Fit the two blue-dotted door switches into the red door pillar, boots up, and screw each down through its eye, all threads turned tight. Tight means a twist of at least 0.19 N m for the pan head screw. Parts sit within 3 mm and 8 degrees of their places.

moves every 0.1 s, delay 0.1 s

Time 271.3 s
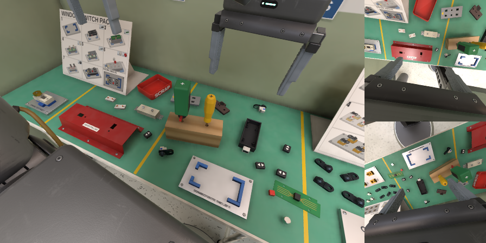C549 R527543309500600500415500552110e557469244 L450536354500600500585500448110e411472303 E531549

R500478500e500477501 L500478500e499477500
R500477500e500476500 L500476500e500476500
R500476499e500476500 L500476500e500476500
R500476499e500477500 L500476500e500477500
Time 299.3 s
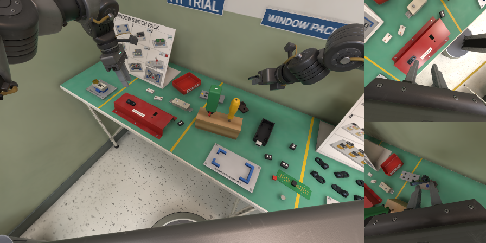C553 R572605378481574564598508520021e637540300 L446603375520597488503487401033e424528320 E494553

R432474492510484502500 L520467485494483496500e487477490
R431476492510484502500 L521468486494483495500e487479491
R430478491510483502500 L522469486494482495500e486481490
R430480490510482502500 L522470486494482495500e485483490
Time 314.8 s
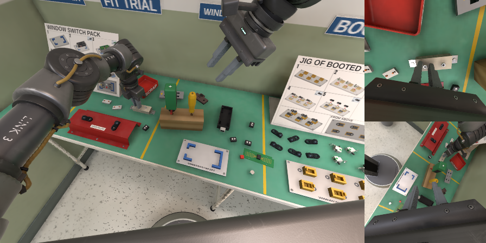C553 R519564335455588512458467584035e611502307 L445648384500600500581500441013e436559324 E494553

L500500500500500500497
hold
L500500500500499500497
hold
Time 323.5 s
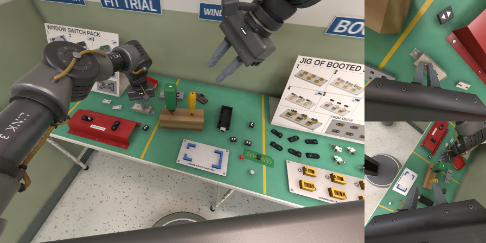C553 R519564335455588512458467584035e611502307 L455648381500600500403500476010e438555324 E494553

hold
L500500500
L500500500
hold
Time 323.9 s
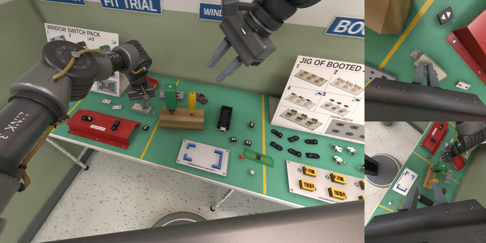C553 R519564335455588512458467584035e611502307 L455647380500600500403500476010e437555324 E494553

hold
hold
L499489499500501500500
L497478497500502500500
L491467490500505500500
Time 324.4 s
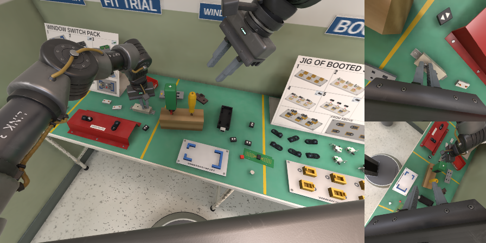C553 R519564335455588512458467584035e611502307 L455645380500600500403500477010e437554324 E494553

L483463480500507500500
L473464468500510500500
L464470458499511500500
L459479451499512500500
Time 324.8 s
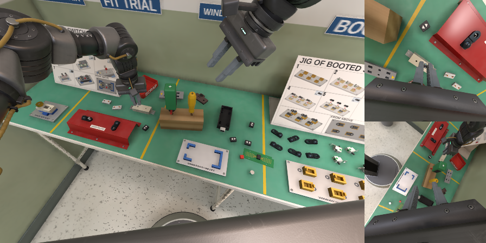C553 R519564335455588512458467584035e611502307 L447632372500600501401500487010e421540322 E494553

L457487448499511500500e435475475
L460499450499512499500
L465510456499512499500
L474519469499510500500
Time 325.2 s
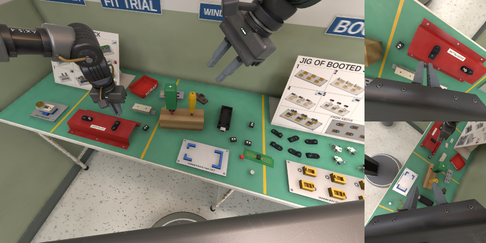C553 R519564335455588512458467584035e611502307 L432628353500600501400500503010e397531314 E494553

L484522481499507500500
L494515492
L498506497
L500501499
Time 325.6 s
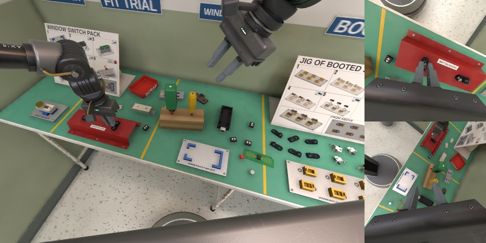C553 R520564335455589512458467584035e611502307 L426635346500600500401500511010e388534310 E494553

hold
hold
hold
hold
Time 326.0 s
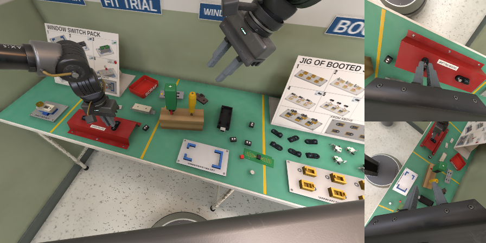C553 R519564335455588512458467584035e611502307 L426635346500600500401500511010e387534310 E494553

hold
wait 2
L500504500
L500507500
L501510500
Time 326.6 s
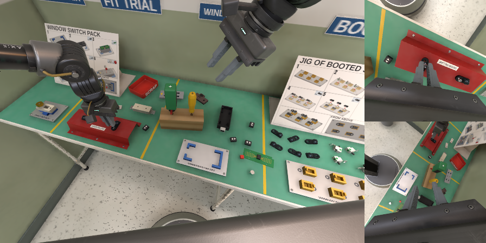C553 R519564335455588512458467584035e611502307 L426635346500600500401500511010e387535310 E494553

L501509500501501501500
L500508500
L500507500
L500505500
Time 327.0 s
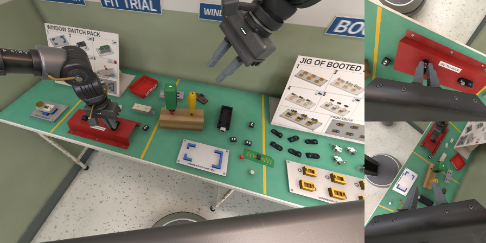C553 R519564335455588512458467584035e611502307 L426639346499600501401499512010e388537311 E494553

L500504500
hold
hold
L501501500500500499510
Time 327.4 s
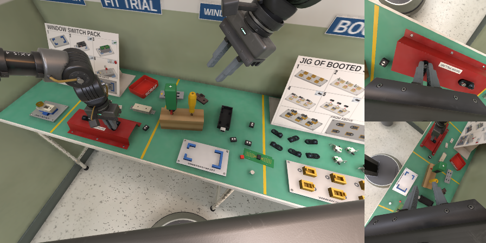C553 R519564335455588512458467584035e611502307 L426640347499600501401499512010e388538311 E494553

hold
hold
hold
L500494499500499500500
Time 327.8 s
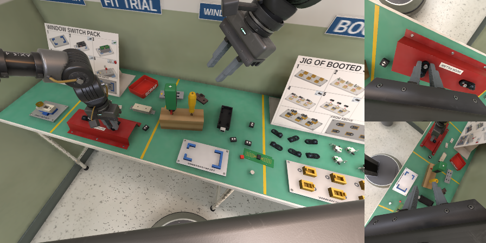C553 R519564335455588512458467584035e611502307 L426641346500600501401500512020e388538311 E494553

L500485499499497500500
L503472499499491499500
L508462499498484499500
L516454500497476498540e504474496
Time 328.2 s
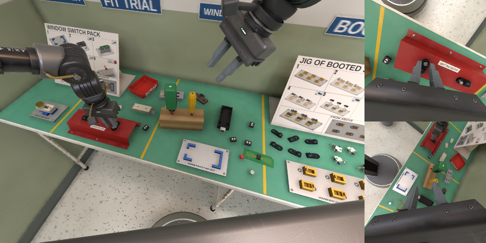C553 R519564335455588512458467584035e611502307 L426636346500600500400500507020e387535310 E494553

L525450503496470497540e511473499
L534448506496467496540
L541449509496467496538
L546451511496469497500e531478507
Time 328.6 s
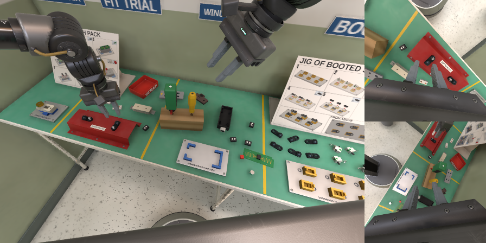C553 R519564335455588512458467584035e611502307 L435617347505600497404504471038e390526309 E494553

L549454512495470497500e538472506
L551458514496470497500e541475506
L553461515496469496500e542479506
L555467516496468496500e543485506
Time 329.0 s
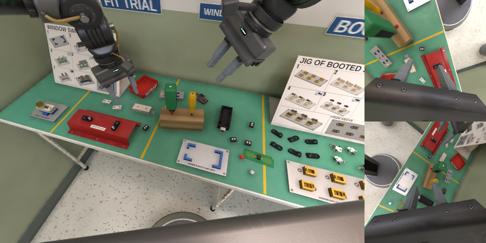C553 R519564335455589512458467584035e611502307 L454599352511599495425505434062e404516311 E494553

L555473517496466496500e543491507
L551484517496465496500
L544496515496465496500
L534507512497470497500
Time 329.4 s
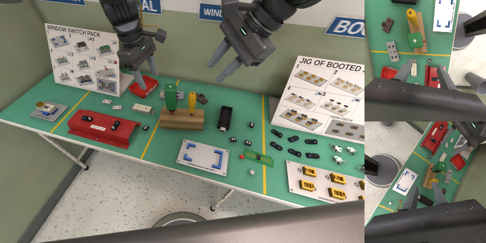C553 R519564335455588512458467584035e611502307 L475588358518598496461503408062e420512314 E494553

L522515508498478498500
L512514504499487498500
L505508501
L501502500500498499500
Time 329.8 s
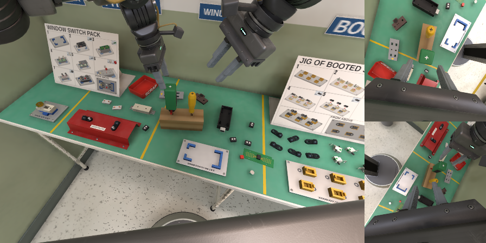C553 R519564335455588512458467584035e611502307 L485592361522598499492500400062e426519317 E494553

hold
L500500500500500500500
hold
hold
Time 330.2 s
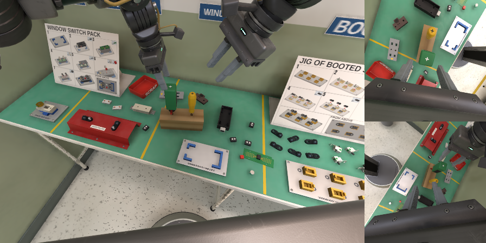C553 R519564335455588512458467584035e611502307 L485593362523597499494500400062e426519318 E494553

L502507499
L504514498500501501500
L506522497
L507526498
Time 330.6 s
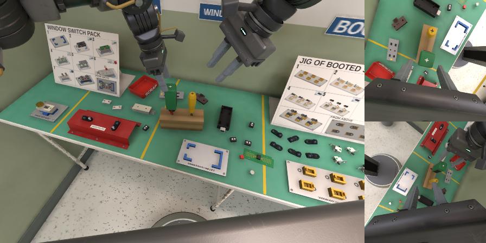C553 R519564335455588512458467584035e611502307 L486595361522597499494500400062e426521319 E494553

L507528499500501500500
L507527499
L505523500
L504518499
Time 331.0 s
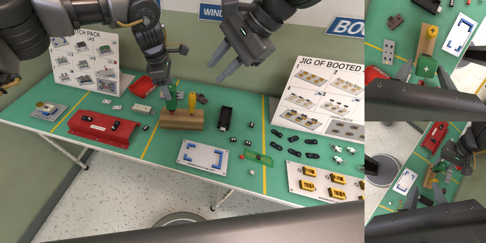C553 R519564335455588512458467584035e611502307 L489605361522598498492500400062e428527320 E494553

L503510500
hold
L500500500
L499500500500500500468
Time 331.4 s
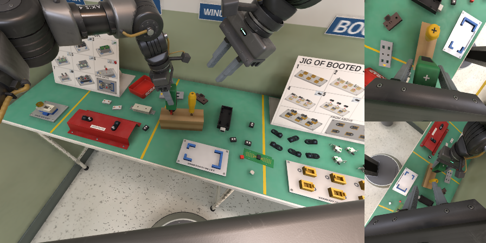C553 R519564335455588512458467584035e611502307 L490610361522598498492500400062e429531321 E494553

hold
hold
hold
hold
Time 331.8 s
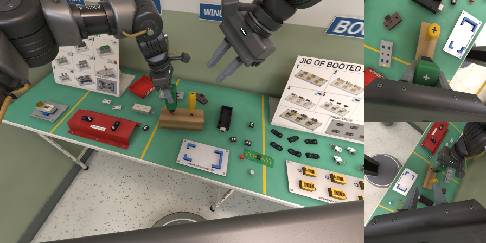C553 R519564335455588512458467584035e611502307 L490610361522598498492500400042e429531321 E494553

hold
L500489499
L500478499
L500465500e501475493
L500458500
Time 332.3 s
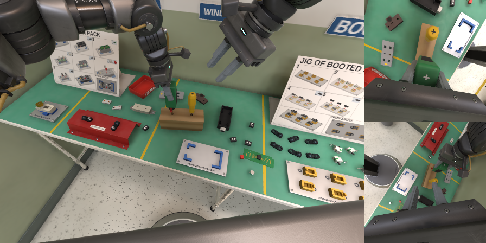C553 R519564335455589512458467584035e611502307 L490605360522598498492500400042e429529321 E494553

L498454500501499500500
L494453499e499468488
L481456499500497500500e488466485
L466460499500496500500e477469484
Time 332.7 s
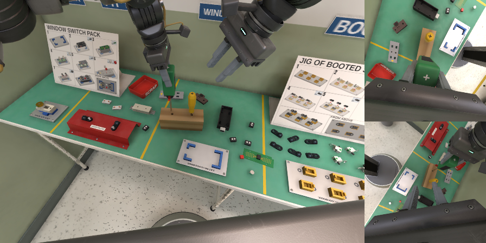C553 R519564335455588512458467584035e611502307 L488588361522598499493501400042e429517317 E494553

L450468499500495500500e463475483
L438477498500496500500e455478480
L431485498500496499500e450484479
L428491498500496500500e450491479
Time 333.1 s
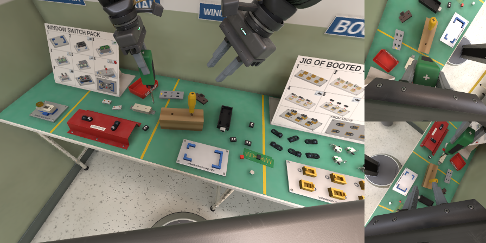C553 R519564335455588512458467584035e611502307 L469577360522598501499501400042e417507311 E494553

L428495497500496500500e453497481
L429498497499496500500e457499481
L429502497499497500500e460502481
L429505498500497500500e463503482
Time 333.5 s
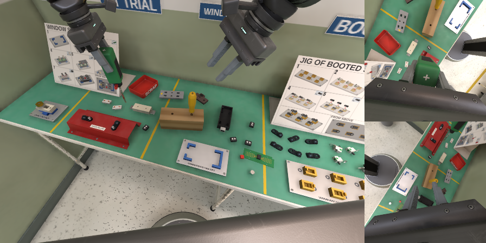C553 R519563335455588512458467584035e611502307 L441576360523597501505500400042e398505303 E494553

L430509498500496500500e466506483
L431512498500496500500e469508484
L435519498500495501500e472513487
L442525498500495501500
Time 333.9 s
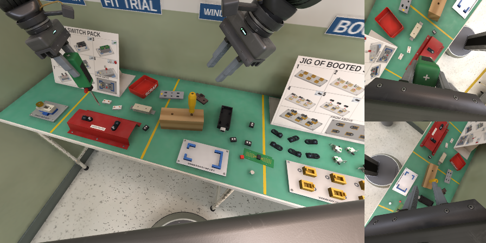C553 R519564335455588512458467584035e611502307 L414580359523597502509500400042e384507296 E494553

L457530498500495501500
L471528499500497500500
L487518499500498500500
L496506500
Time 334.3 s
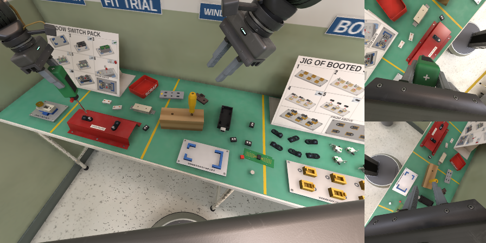C553 R520564335455589512458467584035e612502307 L398591359522597503515500401042e376514294 E494553

hold
hold
hold
hold
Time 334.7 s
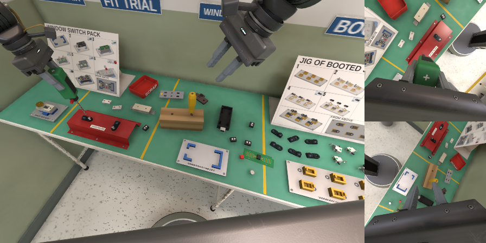C553 R519564335455588512458467584035e611502307 L397592359522597504515500401042e375515294 E494553

L500504500
L501508499
L501512499
L500511500
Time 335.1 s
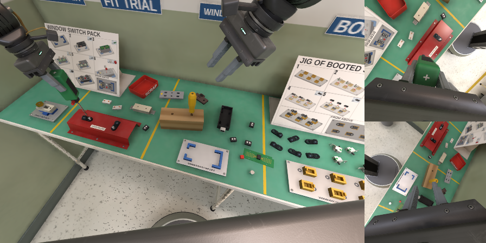C553 R519564335455588512458467584035e611502307 L398594359522597504515500401042e374516294 E494553

L500510500
L500507499
L500505499
L501504499
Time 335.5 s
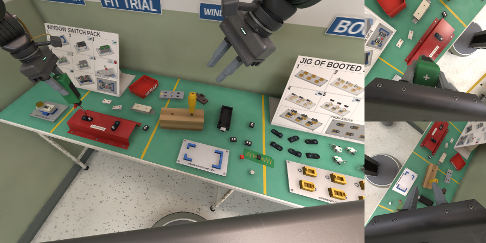C553 R520564335455589512458467584035e611502307 L398598359522597504516500401042e374519294 E494553

L501505500
hold
hold
L500506500
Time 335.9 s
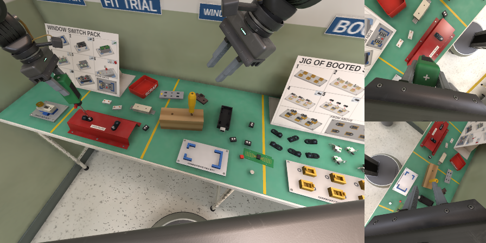C553 R519564335455588512458467584035e611502307 L398598359522598504516500401042e373519295 E494553

L500507500
hold
hold
L499507500
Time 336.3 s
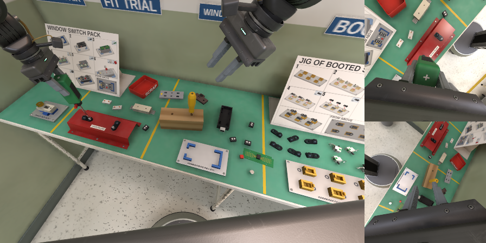C553 R519564335455588512458467584035e611502308 L398598359522598504516501401042e373519295 E494553

hold
L500507500
L500507500
hold
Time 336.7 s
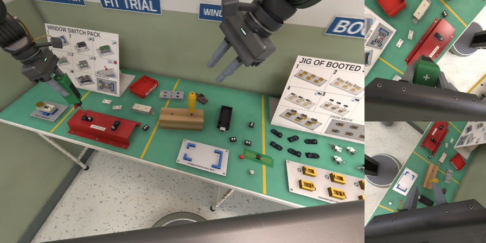C553 R519564335455588512458467584035e611502307 L397599359522597504516501401042e373520295 E494553

L500507500
hold
L500507500
hold
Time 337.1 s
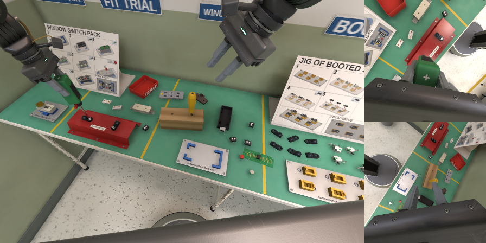C553 R519564335455588512458467584035e611502307 L397599359522598504516501401042e373520295 E494553

hold
hold
hold
hold
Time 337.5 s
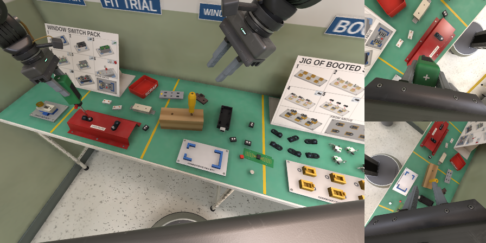C553 R519564335455588512458467584035e611502307 L398599359522598504516501401042e373520295 E494553

hold
hold
hold
hold
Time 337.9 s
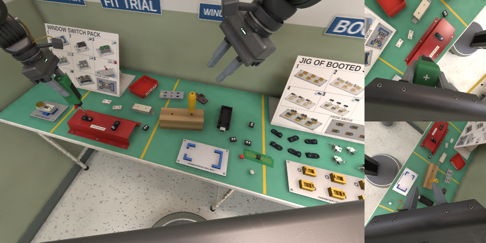C553 R519564335455588512458467584035e611502307 L398599359522597504516500401042e373520295 E494553

hold
hold
hold
hold
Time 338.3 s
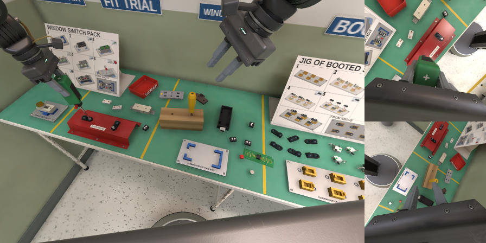C553 R519564335455588512458467584035e611502307 L397599359522597504516500401042e373520295 E494553

hold
hold
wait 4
L500502500500501499500
L500500500500499499500
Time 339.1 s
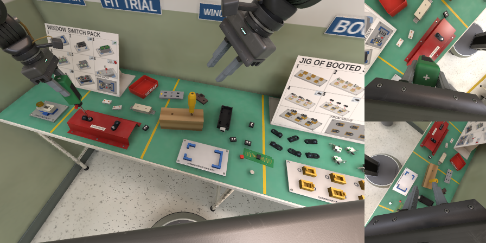C553 R519564335455588512458467584035e611502307 L397599359522597504518500402042e373520295 E494553

L500498500500498499500
L501496500500498500500
L501493500
L501491500
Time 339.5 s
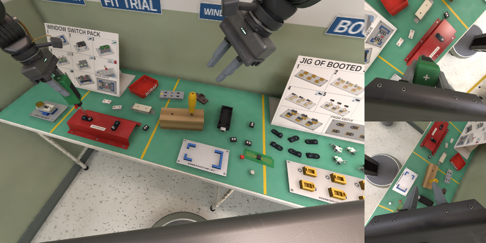C553 R520564335455589512458467584035e612502307 L398599359522597505520500402042e373520294 E494553

hold
hold
hold
hold
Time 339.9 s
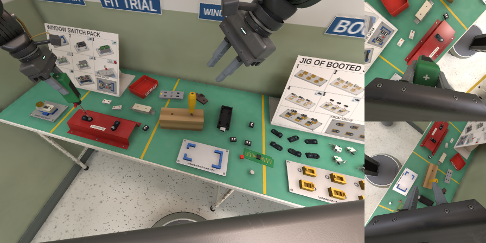C553 R519564335455588512458467584035e611502307 L398597359522597505520500402042e373519294 E494553

L505491498500499500500
L513483495500497500500
L528479489500495500500
L542482483500493500500
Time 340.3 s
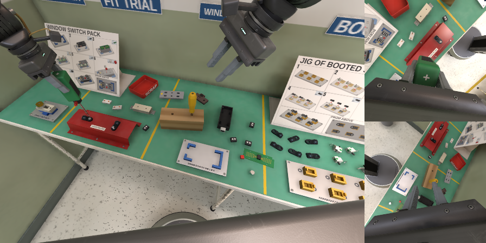C553 R520564335455589512458467584035e611502307 L401594358522597505523500403042e373518293 E494553

L553489478500492500500
L555495476500492499500e501497499
L547502478499493499500e503499502
L534505484499494499500
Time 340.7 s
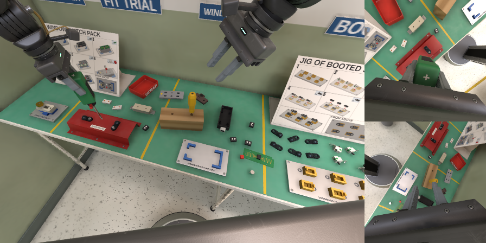C553 R519564335455589512458467584035e611502307 L420590350521597508533501406042e372516292 E494553

L518505491
hold
hold
hold
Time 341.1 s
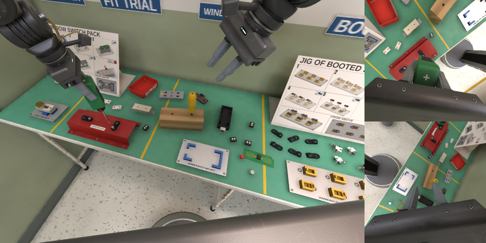C553 R519564335455589512458467584035e611502307 L427592346521597508537500407042e373516293 E494553

hold
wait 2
L501504500
L501509500
L501512500
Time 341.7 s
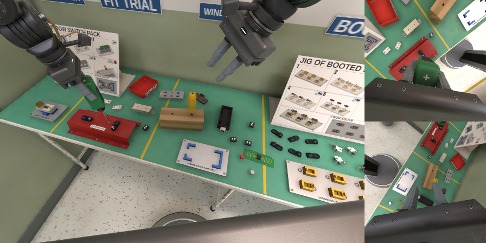C553 R519564335455588512458467584035e611502307 L427592347521597508537500407042e373516293 E494553

L501511500
L501509500
L500507499
L500505499
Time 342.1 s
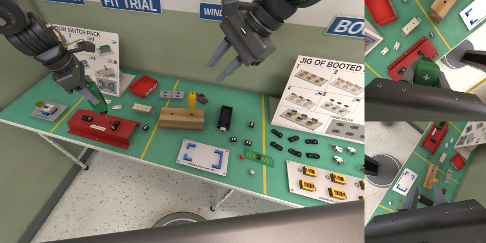C553 R519564335455589512458467584035e611502307 L427597347521597508537500407042e373519294 E494553

L501505499501500500500
hold
hold
L499505501
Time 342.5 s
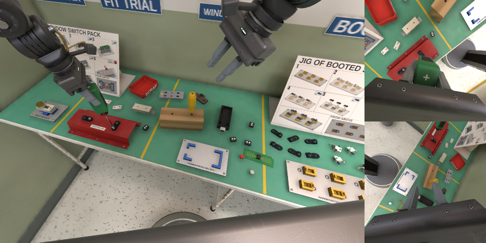C553 R519564335455588512458467584035e611502308 L427598347520598509537501407042e373520295 E494553

hold
hold
L500506500
L500507501
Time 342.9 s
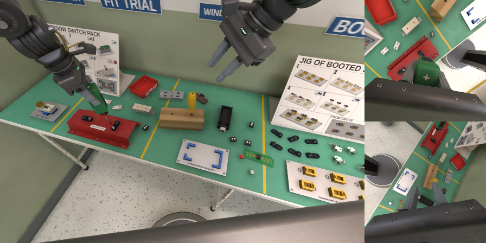C553 R519564335455588512458467584035e611502307 L427598347521597509537501407042e373520295 E494553

L500507501
hold
hold
L500507501
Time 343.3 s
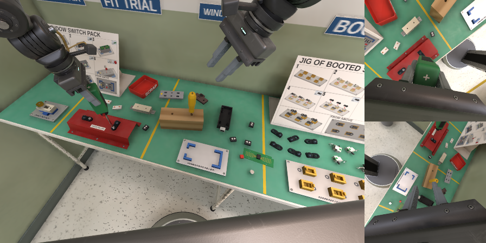C553 R519564335455588512458467584035e611502307 L427598347520598509537501407042e373520295 E494553

hold
L500507500
hold
L499507501
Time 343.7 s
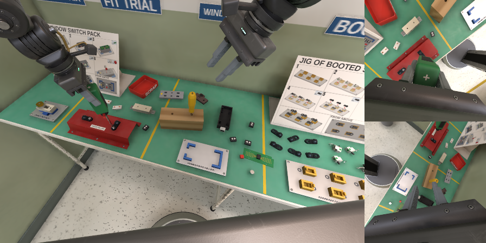C553 R519564335455588512458467584035e611502307 L427598347520598509537501407042e373520295 E494553

L499507501
hold
hold
hold
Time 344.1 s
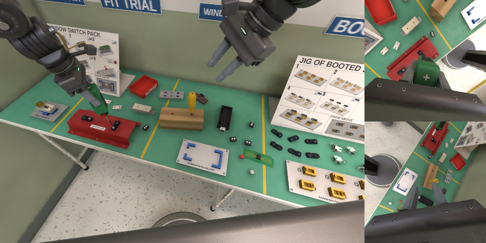C553 R519564335455588512458467584035e611502307 L427599347521597509537501407042e373520295 E494553

hold
hold
hold
hold
